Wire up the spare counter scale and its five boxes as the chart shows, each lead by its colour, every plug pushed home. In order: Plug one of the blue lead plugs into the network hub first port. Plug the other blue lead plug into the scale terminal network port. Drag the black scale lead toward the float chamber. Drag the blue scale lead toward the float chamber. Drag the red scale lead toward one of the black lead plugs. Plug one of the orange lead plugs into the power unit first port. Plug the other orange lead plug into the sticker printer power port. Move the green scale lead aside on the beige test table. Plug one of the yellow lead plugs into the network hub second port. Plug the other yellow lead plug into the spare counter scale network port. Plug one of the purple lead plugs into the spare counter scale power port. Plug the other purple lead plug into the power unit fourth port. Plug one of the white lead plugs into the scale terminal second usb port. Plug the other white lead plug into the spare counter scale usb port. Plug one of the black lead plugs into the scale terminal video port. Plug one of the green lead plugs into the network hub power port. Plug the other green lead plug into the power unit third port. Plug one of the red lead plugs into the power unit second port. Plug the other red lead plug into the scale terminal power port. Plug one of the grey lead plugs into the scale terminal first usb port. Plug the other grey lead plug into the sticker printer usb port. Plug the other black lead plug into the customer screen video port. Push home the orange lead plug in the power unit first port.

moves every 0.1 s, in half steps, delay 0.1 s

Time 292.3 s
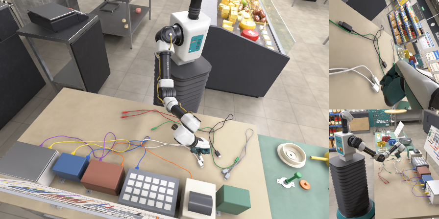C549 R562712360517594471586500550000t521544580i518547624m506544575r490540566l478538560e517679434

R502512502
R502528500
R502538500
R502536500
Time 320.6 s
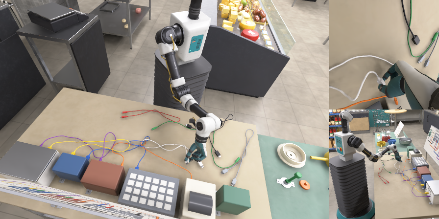C549 R547720355439559448569573502001t516536624i516558626m507545563r489543556l478542552e539687449

hold
hold
hold
hold
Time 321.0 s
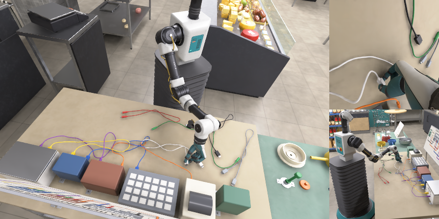C549 R547723354439560448569572502001t516536624i516558626m507545563r489543556l478542552e538687449

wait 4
R500488502499502504500t500511497i502489496
R496480501499504510500t500512496i502488495
R480470499497506518500m500500499
R462468497499510522500i502488496l500500499
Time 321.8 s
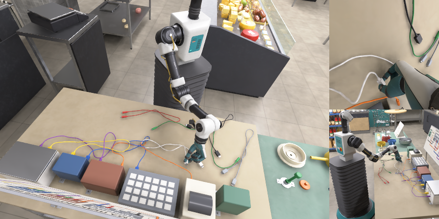C549 R546720354436557449566575501001t515536624i516558625m507545563r489543556l478542552e539687449

R445466492499510524500
R435470489499510524500
R431474490501510524500
R429476490501510524500
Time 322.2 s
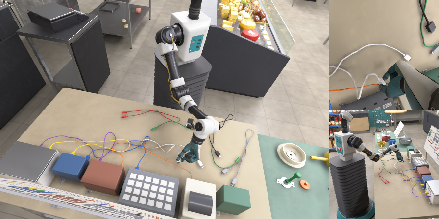C549 R534714352424545454552585496000t515536624i516558626m507545563r489543556l477542551e538685446

R435480491501510524500
R443486492501510524500
R464492495501508522500
R480494497501506518500
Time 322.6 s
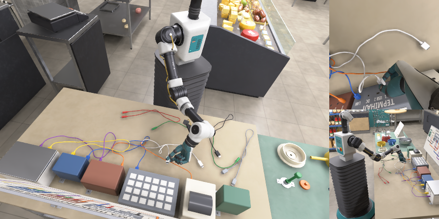C549 R520711350413530461535593494000t515536624i516558626m507545563r489543556l477542551e534683441

R494496501501504510500
R500496502
hold
hold
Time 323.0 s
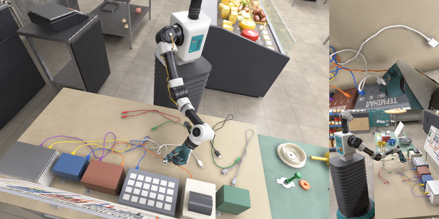C549 R519711350411526462531595494000t515536624i516558626m507545563r489543556l477542551e535682440

R499496504
R491496505 B501501502
R481496507500502500500 B502502505
R469496508500504500500 B503503509
R458496510500506500500 B505505513
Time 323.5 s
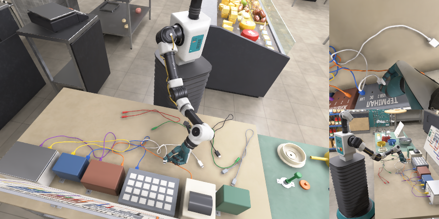C549 R518711350411526462531595494000t515536624i516558626m507545563r489543556l477542551e534683440

R445496515500508500500 B506506517
R437496515500508502500 B507507519
R431496517500508502500 B507508520
R425496520500510500500 B508509521
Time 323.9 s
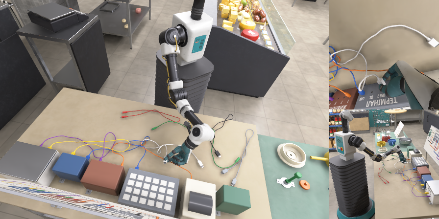C549 R518711350411526462530595494000t515536624i516558626m507545563r489543556l477542551e533686439

R426494520500510500500 B508509522
R427496518500508500500 B508508522
R429496516500508500500 B508508522
R433496515500508500500 B507507520
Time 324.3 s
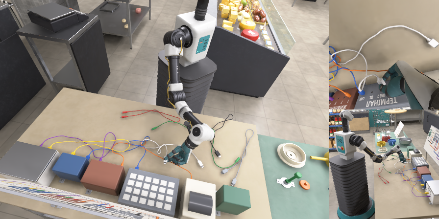C549 R519711350411526462531595494000t515536624i516558626m507545563r489543556l477542551e531689438

R443496514500508500500 B506507517
R454496514500506500500 B505505514
R464494511500504500500 B504504511
R477496507500504500500 B503503507
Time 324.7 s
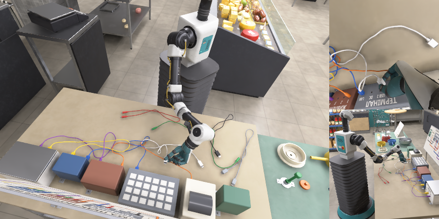C549 R519710350411526462531595494000t515536624i516558626m507545563r489543556l477542551e528690437

R489498505
hold
R500496502
hold
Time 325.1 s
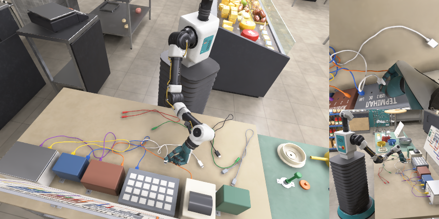C549 R519711350411526463531595494000t515536624i516558626m507545563r489543556l477542551e528690437

hold
hold
R492500497501498506500
R483502492502496514500
R470508482502496516500
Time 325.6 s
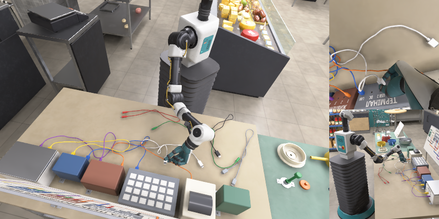C549 R518711349411524462528596495000t515536624i516558626m507545563r489543556l477542551e529690436

R461510474502496516500
R456514468502496516500
R460514466502496516500t502514495i503485494
R470516469502496516500t502517494i503482493
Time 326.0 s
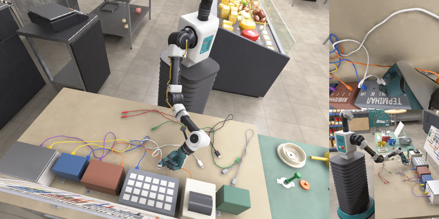C549 R511713344409515461518598497000t515536624i516558626m507545563r489543556l477542551e529688434

R481512477500496512500t502519493i503480492
R493508489t503522491i504478490
R498500498500498502500t502520493i504480492
Rt501512496i502488496r500500499
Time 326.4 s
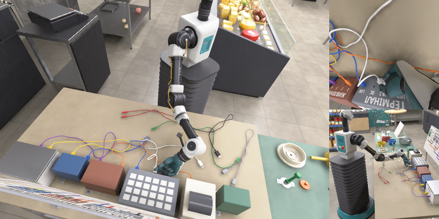C549 R506716338409508459509600498000t515536624i516557625m507545563r489543556l477542551e531685431

hold
hold
hold
hold
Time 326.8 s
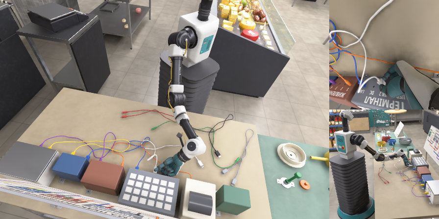C549 R506716338409507458509600498000t513536624i516558626m507545563r490543555l477542550e531685431

hold
hold
R497494495500504500500
R495494489500506502500
R496494487
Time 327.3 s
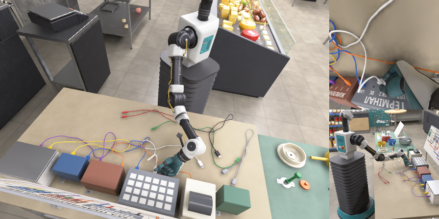C549 R506716338409507460509600498000t513536624i516558626m507545562r490543555l477542550e533683429

R499498492500500500500
R499496494498496498500
R499496496498494500500
R497496493498492500500t502515495i503485494
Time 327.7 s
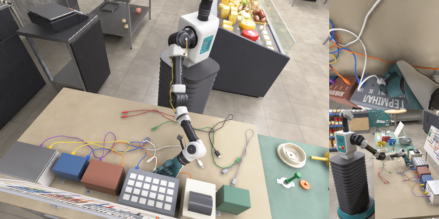C549 R506716336409507460509600498000t514536624i516558626m507545562r490543555l477542550e533682428

R499494494500490500500t502517494i503482493
R499494496500492500500t502520493i503480492
Rt502522491i504478490
R499494496498498502500t503524490i505476489
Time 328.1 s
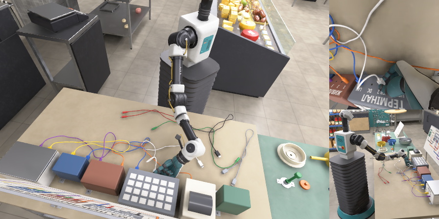C549 R505717335411507455509600499000t516536624i516557625m507545562r490543555l477542550e532683429

Rt502525489i505475488
hold
hold
hold
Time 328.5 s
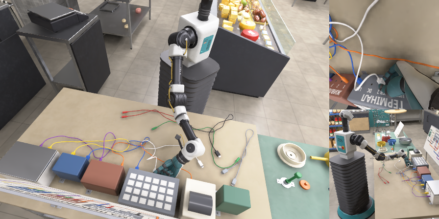C549 R506717335411507455508600498000t516537624i516557625m507545562r490543555l477542550e532683429

hold
R500492498498494500500
R501492496498488500500t504534483i507466481
R497490492498486500500t504536481i507464479
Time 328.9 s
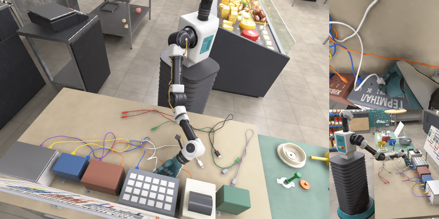C549 R506717335412507453509600498000t516537624i516557625m507545562r490543555l477542550e530685431

R498488488498486500500t504537480
R498486486498486502500
R497486481496488501500
R497486481496490501500t503536481i507463478
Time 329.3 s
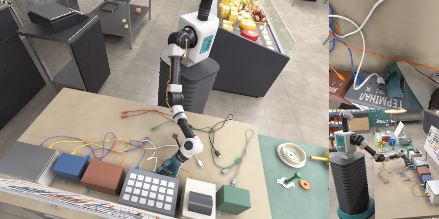C549 R505716334417507445508600499000t517538624i517558626m507545562r490543555l477542550e527686432

R498484484
hold
hold
R496486485
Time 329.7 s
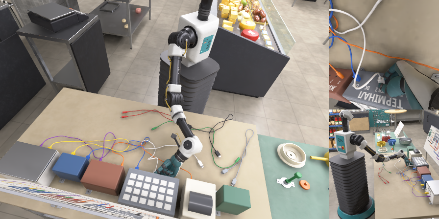C549 R506716333418507444508600499000t517539624i517558626m507545562r490543555l477542550e527686432

hold
R498486488
R500492498498504500500
R501496508498510500500
R503498508
hold
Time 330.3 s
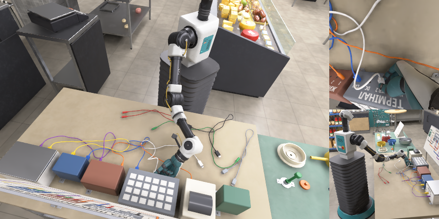C549 R505716333415506447509600498000t516538624i516558626m507545562r490543555l477542550e528686432

Rt503529486i506469484
R501496506500500500500
Rt504533483i507466481
Rt503526489i505474488
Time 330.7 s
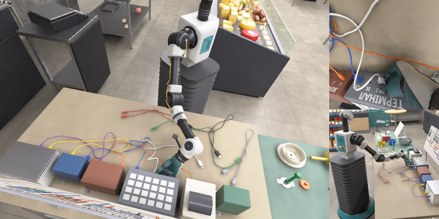C549 R505716333415506447508600498000t516538624i516558626m507545562r490543555l477542550e528686432

R501496504500498500500t501508498i501492498
R503496505t500499500i500501500
R512494504498498498500t500497500i500503500
R521492507499498494500t500494499i500505499m500500501r500500501
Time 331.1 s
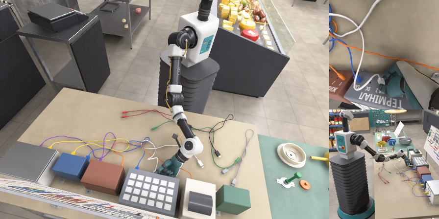C549 R506716334416507447509600498002t516535624i516560626m507545562r490543555l477542550e528686432

R533488511497498490500t500488499i500511499m500500502r500499502l500499501
R537486513496498483500t499490500i499510499m500499507r500498506l501499504
R531484512495496479500i499505500r501497505l501498506
R522482513495492475500t500499501i500500501m499500506r500499506l501499504
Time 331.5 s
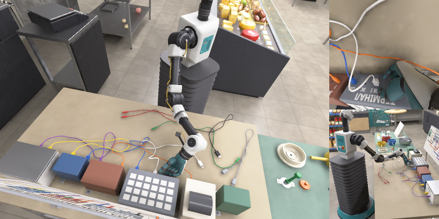C549 R513715335417513445518598496017t515525624i515570625m507544567r490541559l478541553e528687434

R522480515496490471500m499500505r500500504
R530478518495488467500m500499504r500501503l500500502
R539480522495486465500m500500502r500500502
R545480525497486465500m500500502r500500502
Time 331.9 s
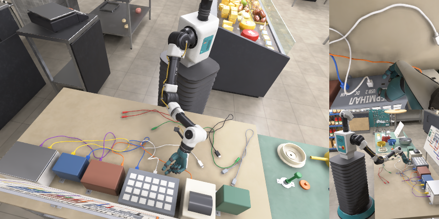C549 R519712338426528438539592495017t515525625i515570626m506543573r490541564l478540557e521689437

R551482527499486465500l501500501
R552484530499486464500m500500501
R554486530499486464500
R556486530501486464500l500499501
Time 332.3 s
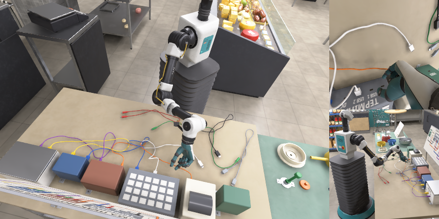C549 R531710344444545430563577500016t515525625i516570626m506543574r490541566l479540558e509690441

R560488531501486464500
R560492531501486464500
R558492530503486464500
R556494530505486464500
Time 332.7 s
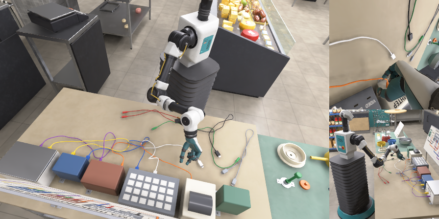C549 R543709349462556426578562506016t515525625i516570626m506543574r490541566l478539559e504689443

R555496528505486464500
R551498525505486462500
R545498523505486462500
R539500522507486465500
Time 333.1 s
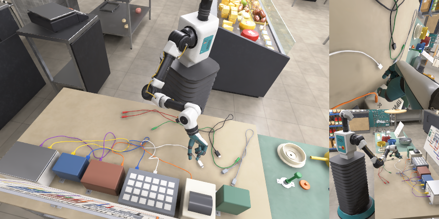C549 R556709355488566426591537518016t515525625i516569626m506543574r490541566l478539559e493684445

R534502517509486465500
R526502514509486465500
R519502509509486467500
R509504505508488471500
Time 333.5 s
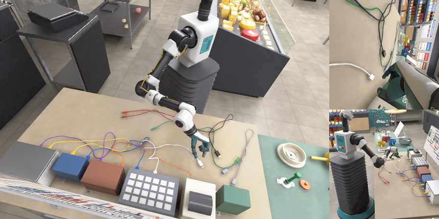C549 R562710358509570429595516528016t515525625i516569626m506543574r490541566l478539559e487680444

R504502503505492477500
R500500500504494484500
hold
hold
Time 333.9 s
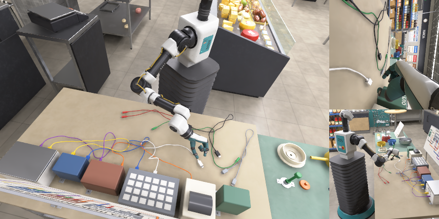C549 R563711358523571433594501533016t515525625i516569626m506543574r490541566l478539559e481673443

R502498502500500498500
hold
hold
R501510496500492502500
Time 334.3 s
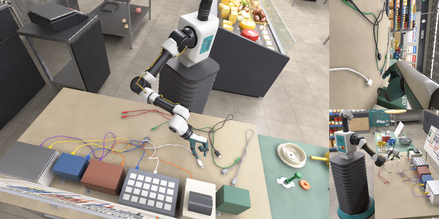C549 R563712358524571433594500533016t515525625i516569626m506543574r490541566l478539559e480672443

R501526492500486502500
R501544490500484500500
R501554490500488500500
R503548492500492500500
